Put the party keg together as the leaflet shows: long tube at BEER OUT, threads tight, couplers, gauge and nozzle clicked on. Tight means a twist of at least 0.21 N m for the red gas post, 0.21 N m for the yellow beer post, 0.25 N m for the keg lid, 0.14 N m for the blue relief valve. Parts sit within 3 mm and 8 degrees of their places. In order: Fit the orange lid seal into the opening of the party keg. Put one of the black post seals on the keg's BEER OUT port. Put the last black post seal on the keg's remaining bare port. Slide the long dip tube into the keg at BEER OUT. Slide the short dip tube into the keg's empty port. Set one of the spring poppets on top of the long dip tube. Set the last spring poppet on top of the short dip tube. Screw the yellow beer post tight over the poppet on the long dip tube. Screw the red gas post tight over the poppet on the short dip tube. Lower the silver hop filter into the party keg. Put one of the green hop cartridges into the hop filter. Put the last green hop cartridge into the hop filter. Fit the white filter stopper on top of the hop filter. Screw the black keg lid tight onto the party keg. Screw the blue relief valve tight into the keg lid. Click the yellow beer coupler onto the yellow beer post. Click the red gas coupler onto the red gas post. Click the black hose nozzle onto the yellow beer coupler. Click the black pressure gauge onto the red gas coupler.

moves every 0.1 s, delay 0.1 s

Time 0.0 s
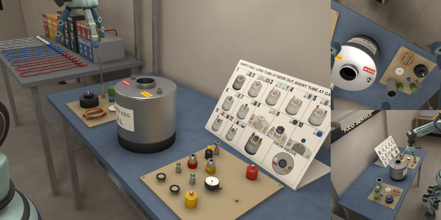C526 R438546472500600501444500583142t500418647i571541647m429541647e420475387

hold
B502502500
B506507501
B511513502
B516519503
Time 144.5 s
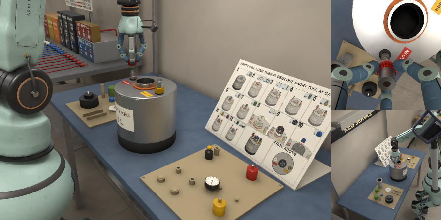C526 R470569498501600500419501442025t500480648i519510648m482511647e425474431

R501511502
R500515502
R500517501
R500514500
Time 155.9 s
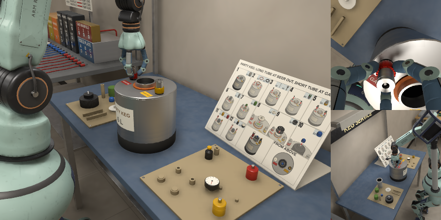C526 R470582498500600501570500429025t500479646i518510646m482510646e429476436

R500500500500555500500
R500500500500556500500
R500500500500552500500
R500500500500532500500
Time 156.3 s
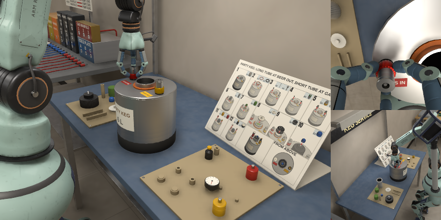C526 R470582498500600501495501400025t500479646i518510646m482510646e429476435

R500500500500512500500
hold
hold
Rt500509496i489493494m511493494
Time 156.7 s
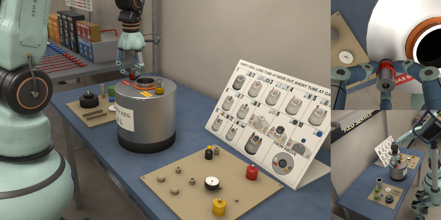C526 R470582498500600501466501406025t500479646i518510646m482510646e429476435

Rt500503499i496498499m504498499
Rt500499500i501501500m499501500
Rt500497500i503502500m497502500
Rt500495500i504502500m496502500
Rt500494500i505503500m495503500
Rt500496500m497502500
Ri502501500
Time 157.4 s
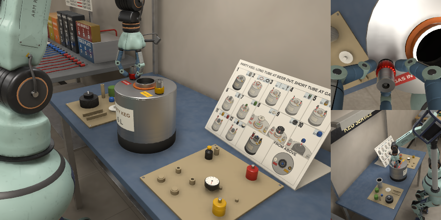C526 R470582498500600501466501406036t500474646i522513646m478513646e429476435

R500500500500496500500
R500500500500476500500
R500500500500456500500
R500500501500447500500
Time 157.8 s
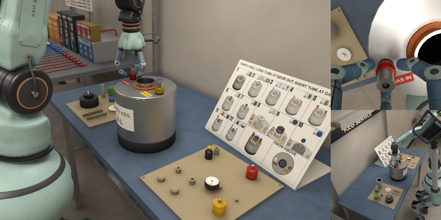C526 R470582498500600501482501402039t500472646i524514646m476514646e429476435

R500500500500445500500
R500500500500444500500
R500500500500444500500
R500500500500446500500
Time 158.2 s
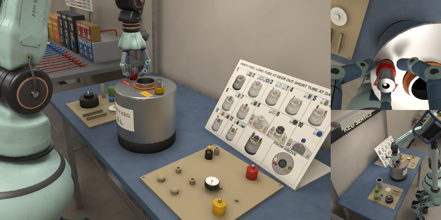C526 R470582499500600501560500420039t500472646i524514646m476514646e429476436

R500500500500445500500
R500500500500445500500
R500500500500445500500
R500500500500445500500
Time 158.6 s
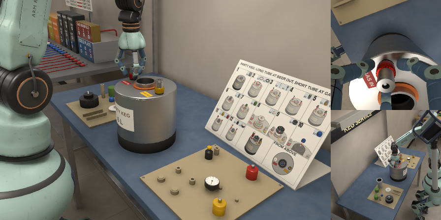C526 R470582499501600500599499490039t500472646i524514646m476514646e429476436

R500500500500444500500
R500500500500444500500
R500500500500444500500
R500500500500445500500
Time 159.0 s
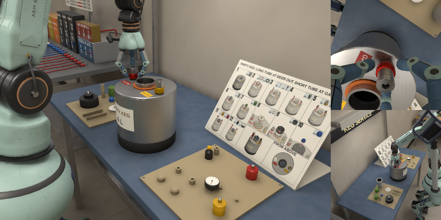C526 R470582499501600501573499568039t500472646i524514646m476514646e429476436

R500500500500444500500
R500500500500445500500
R500500500500446500500
R500500500500445500500
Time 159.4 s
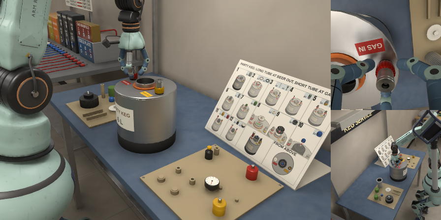C526 R470582499501600501499499600039t500472646i524514646m476514646e429476435

R500500500500445500500
R500500500500444500500
R500500500500444500500
R500500500500445500500
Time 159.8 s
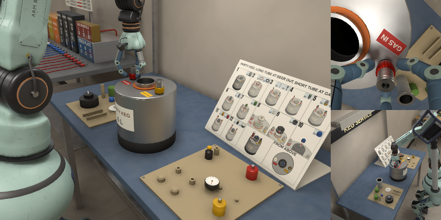C526 R470582499500600501425500566039t500472646i524514646m476514646e429476436

R500500500500448500500
R500500500500469500500
R500500500500488499500
hold
